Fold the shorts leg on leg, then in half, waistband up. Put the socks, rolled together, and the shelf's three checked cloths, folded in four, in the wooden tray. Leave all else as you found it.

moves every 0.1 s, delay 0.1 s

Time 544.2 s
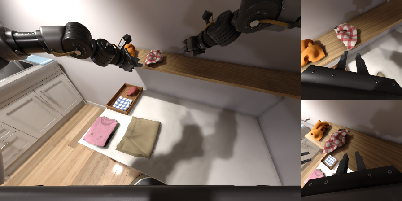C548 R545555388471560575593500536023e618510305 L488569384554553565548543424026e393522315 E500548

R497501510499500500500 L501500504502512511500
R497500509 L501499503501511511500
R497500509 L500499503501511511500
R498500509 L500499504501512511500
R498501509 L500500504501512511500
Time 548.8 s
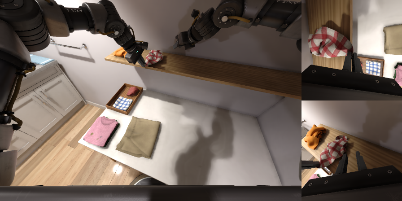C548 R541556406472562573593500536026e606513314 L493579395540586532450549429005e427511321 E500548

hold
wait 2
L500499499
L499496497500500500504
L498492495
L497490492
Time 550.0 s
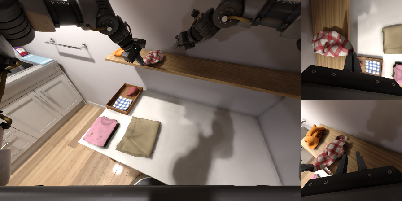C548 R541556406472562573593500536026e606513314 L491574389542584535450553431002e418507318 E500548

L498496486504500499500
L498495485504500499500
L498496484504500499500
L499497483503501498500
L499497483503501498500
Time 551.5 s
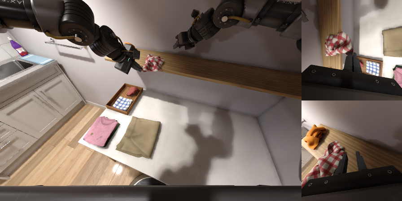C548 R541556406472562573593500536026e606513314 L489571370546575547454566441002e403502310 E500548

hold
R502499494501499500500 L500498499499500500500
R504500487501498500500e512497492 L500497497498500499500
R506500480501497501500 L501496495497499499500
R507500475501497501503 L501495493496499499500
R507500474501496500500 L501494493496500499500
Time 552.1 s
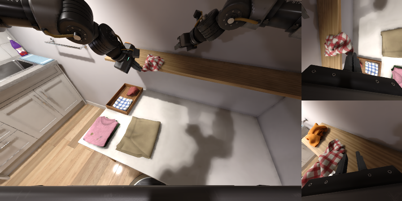C548 R542556401470561573592500538026e611513311 L489570368547576545455564438002e403502309 E500548

R507501474500496500500 L500494493496500499500
R506502475500496501500 L500494494496499499500
R505502476501496501500 L500495494495499498500
R505502476501496500500 L501495494495499498500
R505502476501496500500 L501496494496499499500
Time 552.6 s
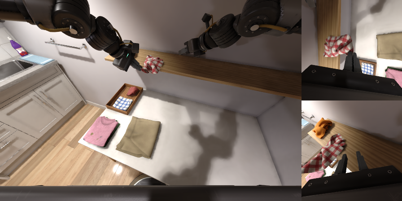C548 R546557386463559572589500545029e624515302 L489567365548579539457560432002e402500308 E500548

R504502476501496501500 L500496493496499499500
R503502477500496501500e514501487 L501496493496499499500
R503503477500496500500 L501496494495500499500
R502503477501496500500 L501496495495500499500
R502505478502496501500 L500496494496499499500
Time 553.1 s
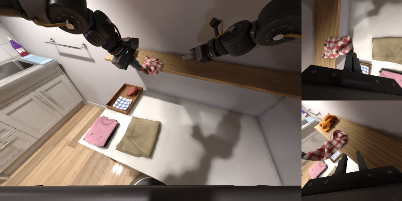C548 R548558375459558570586500551029e631516297 L490565362549580534459555428002e402499307 E500548

R501507479502495502503 L501497494496499499500
R501509478501494502500 L501497494496499499500
R501511478501494502500 L501498495495499499500
R500513478502494502500 L501498495495499499500
R500515479502494501500 L501498495496499499500
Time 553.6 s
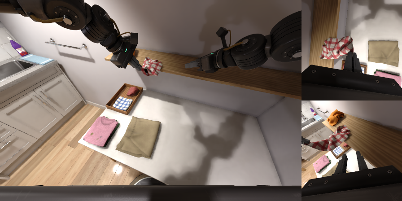C548 R548562363450554568581500559029e639522291 L490563359550582528461550423002e401499307 E500548

R500516480501495501500 L501498495496498500500
R500518480501495502500e512516489 L501498495496498500500
R499519480502494502500e512516488 L501498495496498500500
R499519480502494502500e511519489 L501499495496498500500
R499519481502494502500 L501499495496498500500
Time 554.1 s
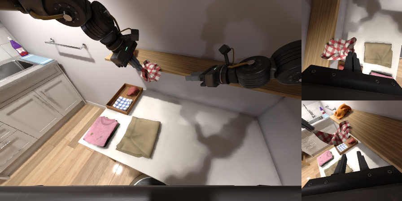C548 R548571352442550564575500567032e646531285 L491562356550584523464544418002e402498307 E500548

R499519483502495501500 L501499495495498500500
R498519484502495501500 L501498495495498501500
R497519485501495502503 L501498495496498500500
R498518486501495502500 L501498495496499500500
R498519486502496502500 L501499495496499500500
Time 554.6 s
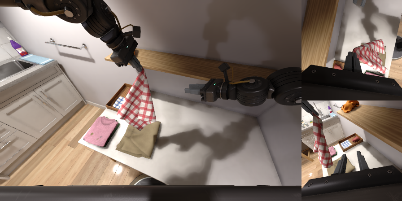C548 R547582343435547560568500573033e651542279 L491562354549585518467537413002e403498307 E500548

R498520486502496502500 L501499496496498500500
R499520487501496502500 L501499495496498500500
R499520488501496502500 L501499495496498500500
R498521488501496502500 L501499495495498500500
R497522488502496502500 L501499496495498500500
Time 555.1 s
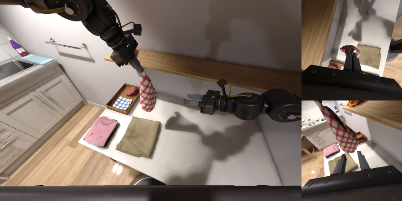C548 R546593336429543556562500578035e654552275 L492561351548587513470531410002e404497307 E500548

R498523489502496502500 L501500496496498500500
R498523490501496502500e500513497 L501500496496499500500
R498522491501496502500e500511498 L502499496496499500500
R497518493501497502500e499510500 L501499497497498500500
R498513495501498501500 L501500498498499500500
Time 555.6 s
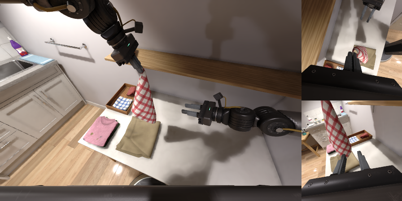C548 R545606330423538551555500583035e655561272 L493561349548588507473523407002e406497307 E500548

R499507497
L500500499499500500500
hold
hold
hold
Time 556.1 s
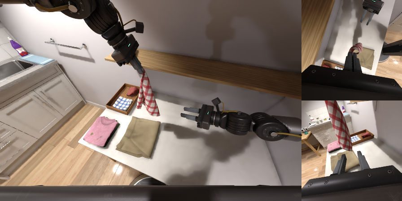C548 R545609329422538550554500584035e655562272 L493561348548588506473521406002e406498308 E500548

hold
hold
hold
hold
hold
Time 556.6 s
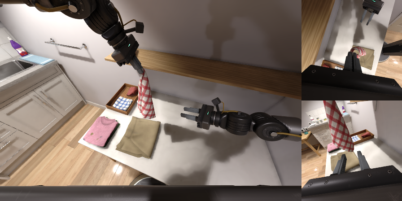C548 R545608329422538550554500584035e655562272 L493561348548588506473521406002e406498308 E500548

hold
hold
hold
hold
hold
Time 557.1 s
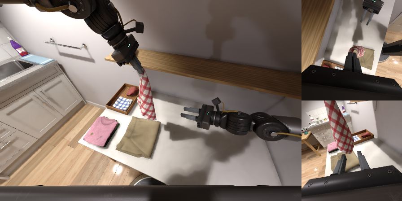C548 R545608329422538550554500584035e655562272 L493561348548588506473521406002e406498308 E500548

hold
hold
hold
hold
hold
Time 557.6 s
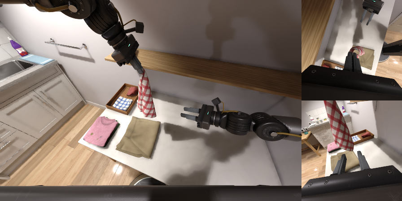C548 R545608329422538550554500584035e655562272 L493561348548588506473521406002e406498308 E500548

hold
hold
hold
hold
hold
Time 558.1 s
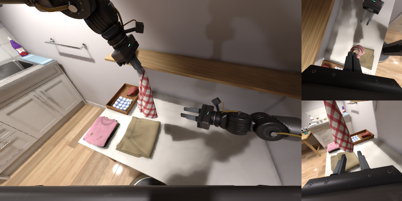C548 R545608329422538550554500584035e655562272 L493561348548588506473521406002e406498308 E500548

hold
hold
hold
hold
hold
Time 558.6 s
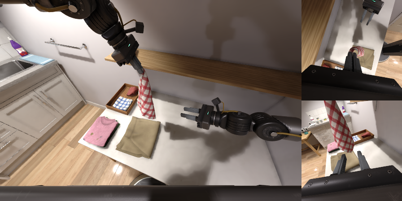C548 R545608329422538550554500584035e655562272 L493561348548588506473521406002e406498308 E500548

hold
hold
hold
hold
hold
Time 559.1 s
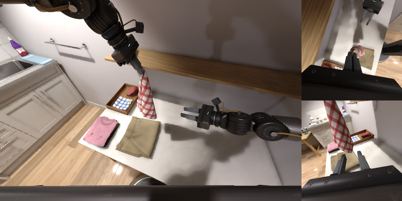C548 R545608329422538550554500584035e655562272 L493561348548588506473521406002e406498308 E500548

hold
hold
hold
hold
hold
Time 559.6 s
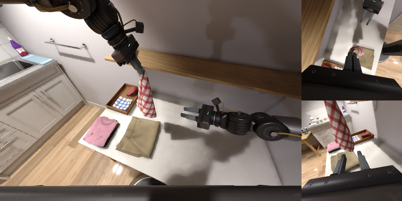C548 R545608329422538550554500584035e655562272 L493561348548588506473521406002e406498308 E500548

hold
hold
hold
hold
hold
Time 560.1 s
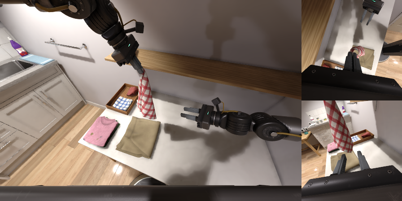C548 R545608329422538550554500584035e655562272 L493561348548588506473521406002e406498308 E500548

hold
hold
hold
hold
hold
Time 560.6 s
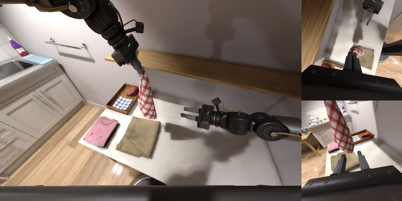C548 R545608329422538550554500584035e655562272 L493561348548588506473521406002e406498308 E500548

hold
hold
hold
hold
hold
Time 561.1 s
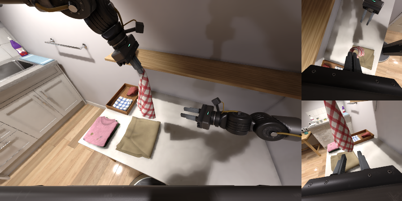C548 R545608329422538550554500584035e655562272 L493561348548588506473521406002e406498308 E500548

hold
hold
hold
hold
hold
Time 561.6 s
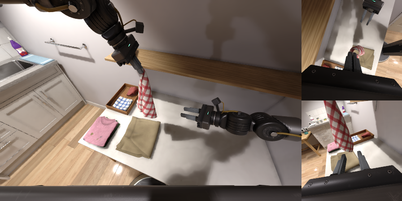C548 R545608329422538550554500584035e655562272 L493561348548588506473521406002e406498308 E500548

hold
hold
hold
hold
hold
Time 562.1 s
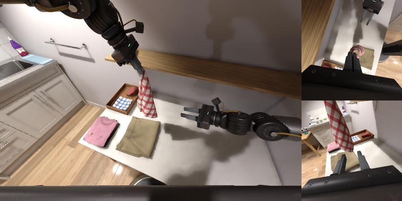C548 R545608329422538550554500584035e655562272 L493561348548588506473521406002e406498308 E500548

hold
hold
hold
hold
hold
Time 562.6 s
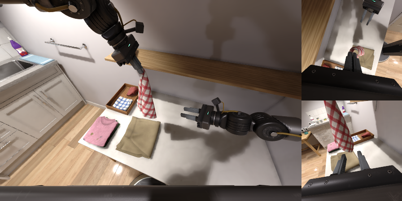C548 R545608329422538550554500584035e655562272 L493561348548588506473521406002e406498308 E500548

hold
hold
hold
hold
hold
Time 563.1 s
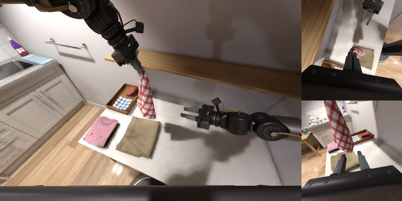C548 R545608329422538550554500584035e655562272 L493561348548588506473521406002e406498308 E500548

hold
hold
hold
hold
hold
Le499505503
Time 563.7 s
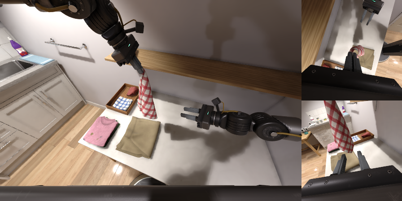C548 R545608329422538550554500584035e655562272 L493561348548588506473521406002e406498308 E500548

Le498510507
L499500501500500502500
L498501502500500504500
R500500500 L498502501500499507500
L498503501501499509500
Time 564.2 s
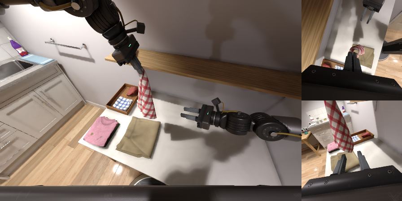C548 R545609329422538550554500584035e655562272 L493562349543590506472519406002e409498309 E500548

L497504502501500511500
L496504502500500511500
L496503502500499511500
L496504502501499511500
L496504502501500511500
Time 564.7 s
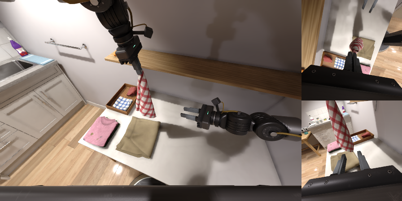C548 R545609329422538550554500584035e655562272 L491564350526596507470515406002e418493308 E500548

L497503502501500512500
L497503503500499512500
L497503503500499511500
L496503502501500511500
L495503502501500511500
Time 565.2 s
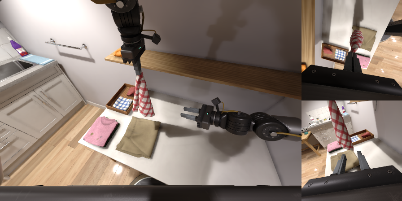C548 R544609329422538550554500584035e654562272 L488566351503600508468509406002e436488307 E500548

L496502502501500511500
L497503502500500511500
L497503502500499511500
L496503502501499511500
L496502502501500511500
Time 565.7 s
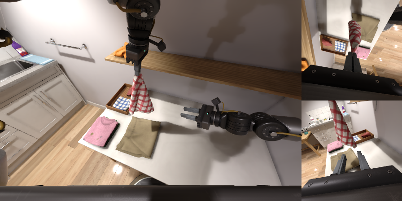C548 R544609329422538550554500584035e655562272 L487567353483598509467503406002e451487304 E500548

L496502502501500511500
L496502502501499511500
L496502503500499511500
L497501502500500510500
L498501502500500508500e519510499
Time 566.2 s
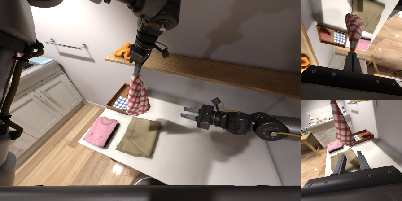C548 R545609329422538550554500584035e655562272 L485568354464593510468498405002e467490302 E500548

L498501501500500505500
L498501500500500502500
hold
hold
hold
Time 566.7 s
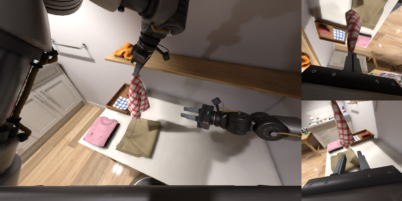C548 R545608329422538550554500584035e655562272 L484568354460591510468496405002e470492302 E500548

hold
hold
hold
hold
hold
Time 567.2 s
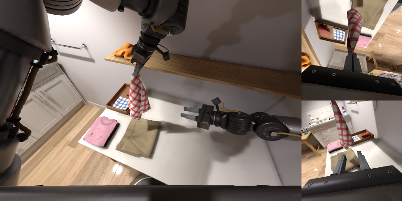C548 R545608329422538550554500584035e655562272 L484568354460591510468496405002e470492302 E500548

hold
hold
hold
hold
hold
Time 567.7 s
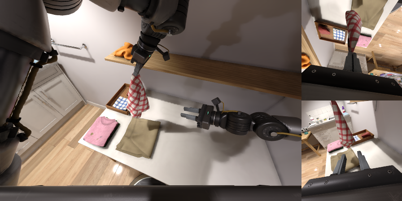C548 R545608329422538550554500584035e655562272 L484568354460591510468497405002e470492302 E500548

hold
hold
hold
hold
hold
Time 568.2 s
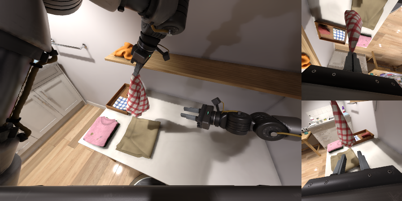C548 R545608329422538550554500584035e655562272 L484568354460591510468497405002e470492302 E500548

hold
hold
hold
hold
hold
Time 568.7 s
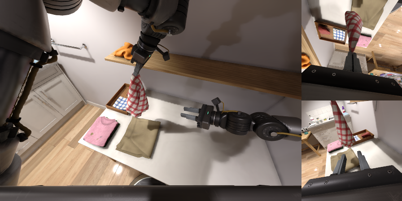C548 R545608329422538550554500584035e655562272 L484568354460591510468497405002e470492302 E500548

hold
hold
hold
hold
hold
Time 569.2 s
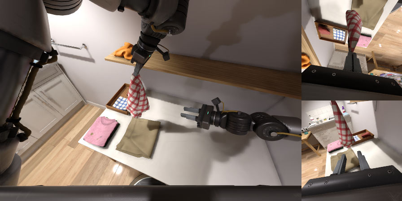C548 R545608329422538550554500584035e655562272 L484568354460591510468497405002e470492302 E500548

hold
hold
hold
hold
hold
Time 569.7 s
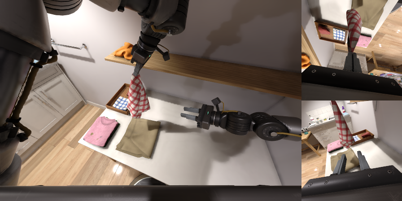C548 R545608329422538550554500584035e655562272 L484568354460591510468497405002e470492302 E500548

hold
hold
hold
hold
hold
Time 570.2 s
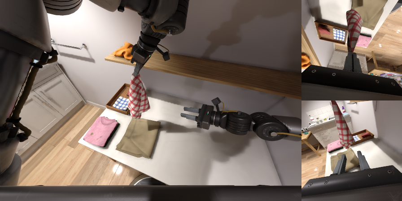C548 R545608329422538550554500584035e655562272 L484568354460591510468497405002e470492302 E500548

hold
hold
hold
hold
hold
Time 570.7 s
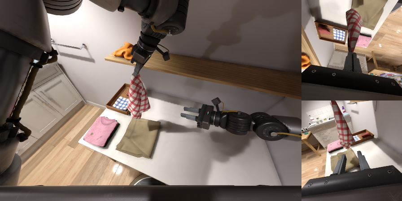C548 R545608329422538550554500584035e655562272 L484568354460591510468497405002e470492302 E500548

hold
hold
hold
hold
hold
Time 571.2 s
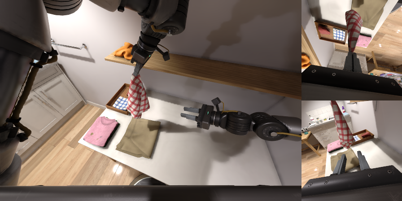C548 R545608329422538550554500584035e655562272 L484568354460591510468497405002e470492302 E500548

hold
hold
hold
hold
hold
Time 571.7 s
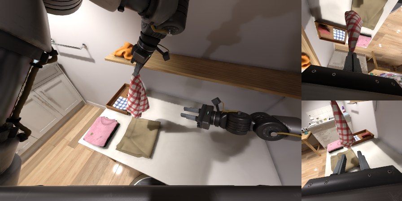C548 R545608329422538550554500584035e655562272 L484568354460591510468497405002e470492302 E500548

hold
hold
hold
hold
hold
hold
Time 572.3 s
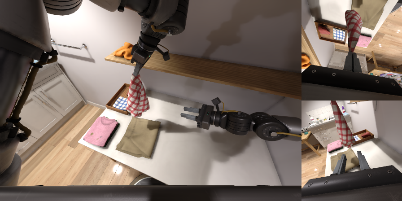C548 R545608329422538550554500584035e655562272 L484568354460591510468497405002e470492302 E500548

hold
hold
hold
hold
hold
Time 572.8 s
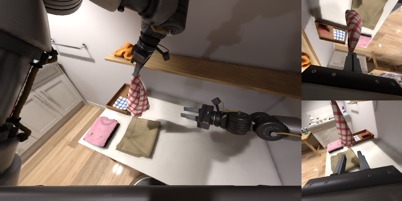C548 R545608329422538550554500584035e655562272 L484568354460591510468497405002e470492302 E500548

hold
hold
hold
hold
hold
